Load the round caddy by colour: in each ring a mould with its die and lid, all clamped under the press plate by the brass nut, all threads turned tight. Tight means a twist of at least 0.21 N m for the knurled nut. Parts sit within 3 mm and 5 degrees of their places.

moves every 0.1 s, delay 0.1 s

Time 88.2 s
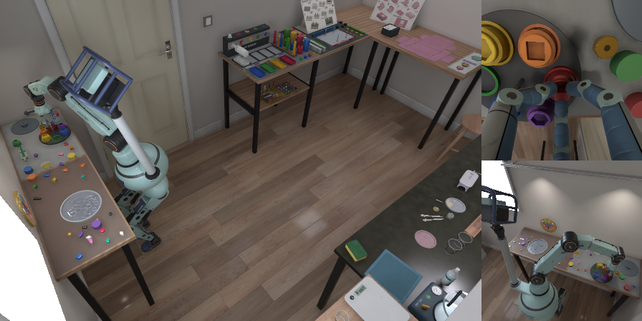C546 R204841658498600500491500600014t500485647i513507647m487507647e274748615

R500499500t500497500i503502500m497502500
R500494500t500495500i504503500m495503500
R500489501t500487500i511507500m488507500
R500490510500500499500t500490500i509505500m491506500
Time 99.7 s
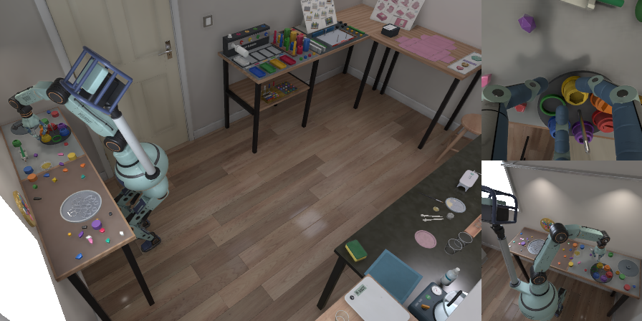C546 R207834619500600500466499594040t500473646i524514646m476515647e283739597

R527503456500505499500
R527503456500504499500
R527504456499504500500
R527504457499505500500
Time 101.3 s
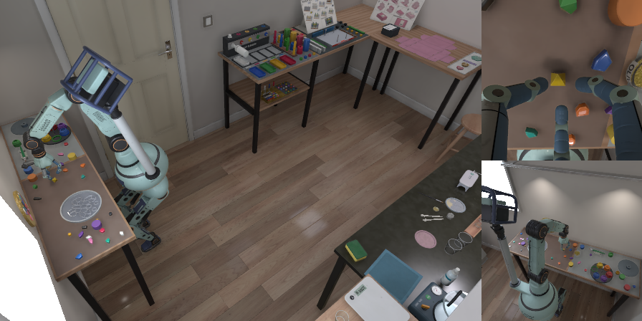C546 R250843551500600500491500600040t500473646i524514646m475514647e311729583

R500505499
R500502500
hold
hold
R500504499t500504500i496497500m505497500
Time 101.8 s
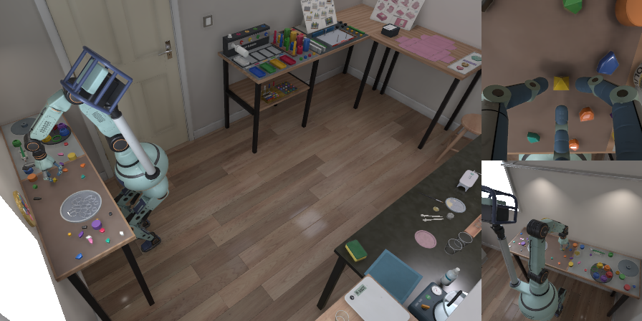C546 R250845550500600500492500600040t500473646i524514646m475514647e310729582

R500508499
R499511499t500504500m505497500
R500511500t500504500i496498500m505497500
R500508500t500504500i496498500m505497500
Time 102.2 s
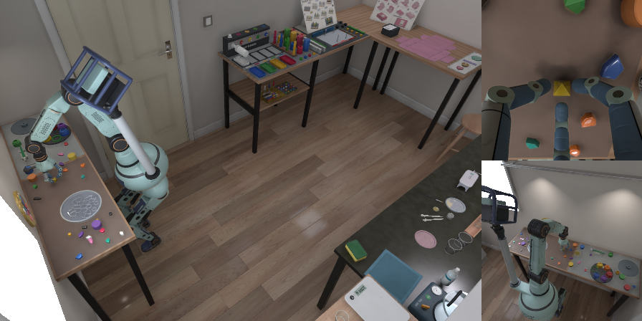C546 R250849550501600500492500600030t500477646i520511647m480511647e308730581

Rt500504500i496498500m505497499
R500501500t500504500i496498500m505497499
Rt500504500i496498500m505497500
Rt500504500i496498500m504498500
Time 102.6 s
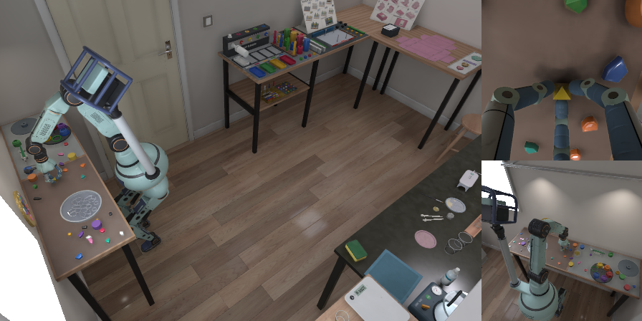C546 R250850550500600500492500600019t500482646i516509647m486508646e307730580

Rt500504500i496497500m504498500
Rt500504500i495497500m505497500
Rt500501499i497498498m503498498
Rt500502498i495498497m505498497
hold
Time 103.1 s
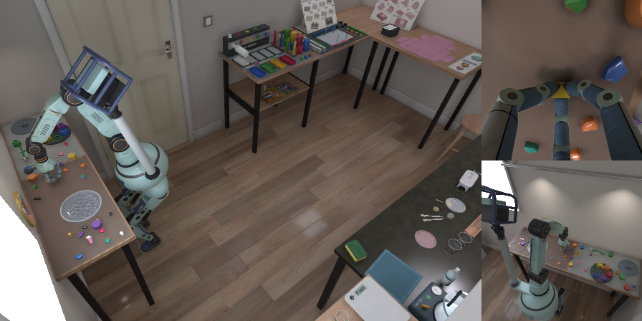C546 R250850550500600500492500600013t500484647i513507647m489506647e307730580

R500499500i496498498m504498498
R500491501
R499482502500499500500
R495474510500498500500
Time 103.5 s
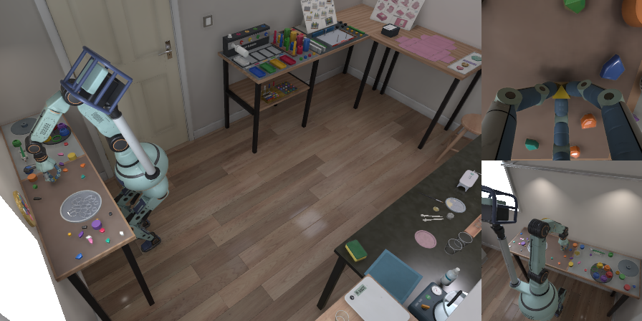C546 R250848550500600500492500600013t500484646i513507647m489506647e308730581

R490470520500497500500
R483474531500497500500
R478483539501497500500
R476491544501497500500
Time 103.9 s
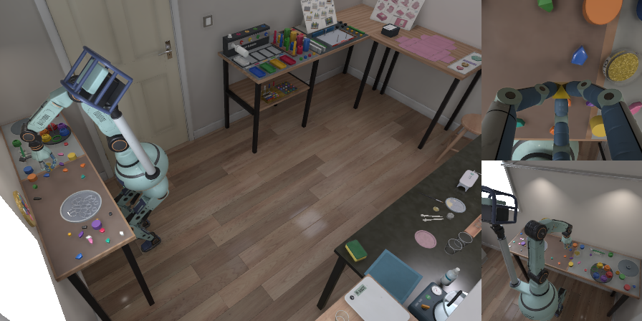C546 R245836560500600499488501599013t500484646i513507647m489506647e314728585

R476495546501497500500
R476498546501497500500
R475498546501496500500
R475499546501496500500
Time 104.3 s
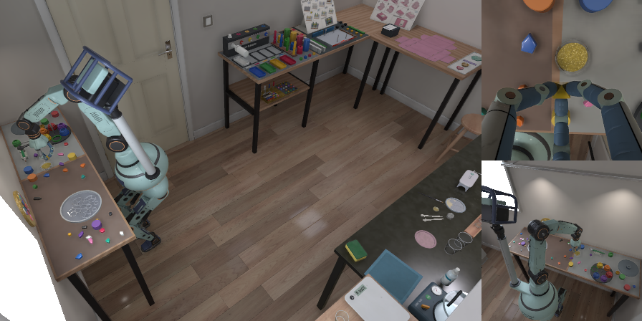C546 R234834580501600499483501599013t500484646i513507647m489506647e310729585

R476499546501496501500
R476499547501497501500
R476498546501497500500
R475498546501497500500
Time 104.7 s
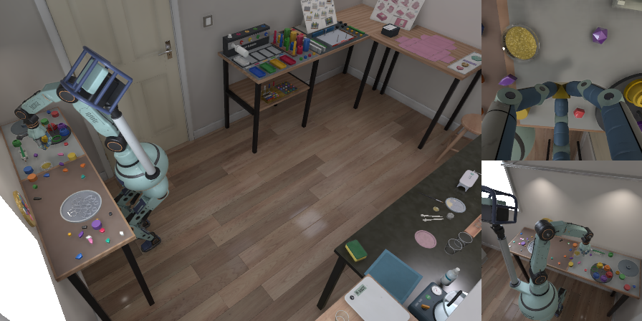C546 R224833600500600499478501597013t500484646i513507647m489506647e301731588

R476499545500497500500
R476499546500496500500
R476499545501496501500
R479501539501497501500
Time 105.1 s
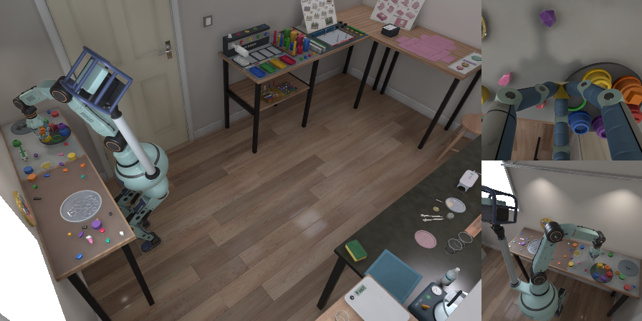C546 R213833620501600499472501596013t500484646i513507647m489506647e290736595

R483505531501498500500
R489508521
R493510512501499501500
R497507505
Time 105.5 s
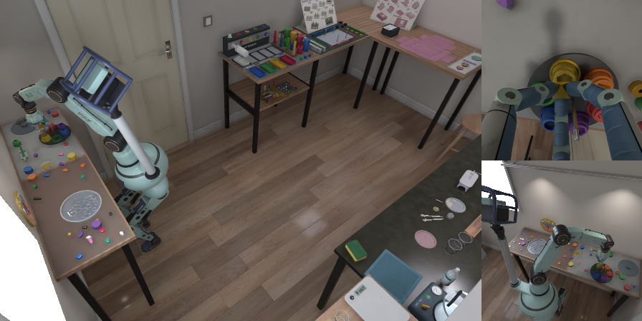C546 R206835632501600500470501595013t500484646i513507647m489506647e281741601

R500505501
R500502500500500500500
hold
R500500500
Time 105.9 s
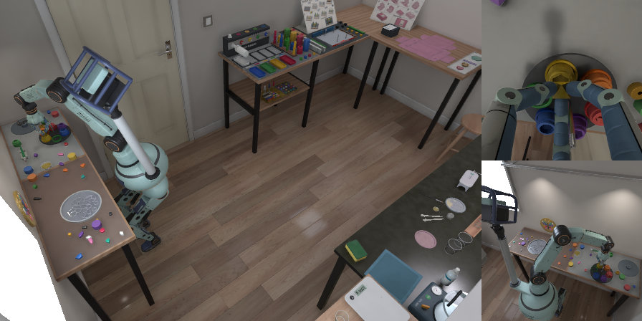C546 R206837632500600500469500595013t500484646i513507647m489506647e280741602

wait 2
R501502500
R501504500500501500500
R501506500
R501508499
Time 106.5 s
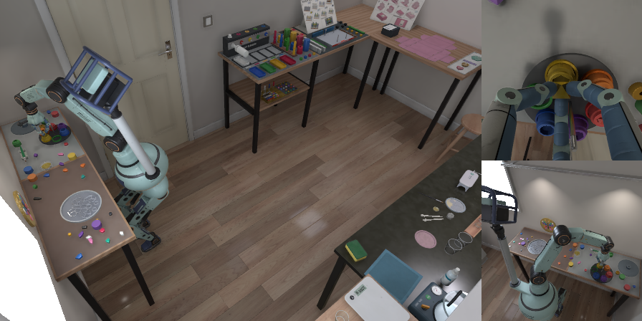C546 R206838633500600500470500595013t500484646i513507647m489506647e280741602

R500507499
R500504500
R500502500
hold
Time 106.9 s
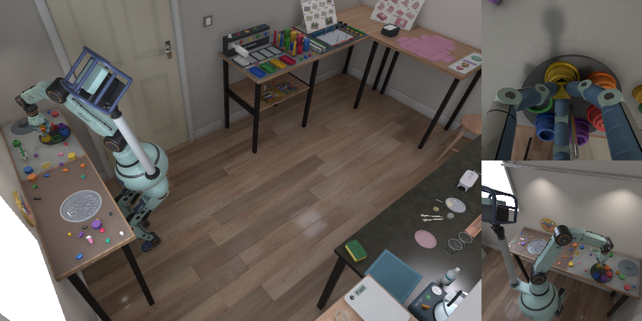C546 R206840632500600500470500595013t500485646i513507647m489506647e279742602

hold
R500502500t500501500i498499499m502499499
R500503500t500499500i500499500m501500500
R500502500t500498500i502501500m498501500
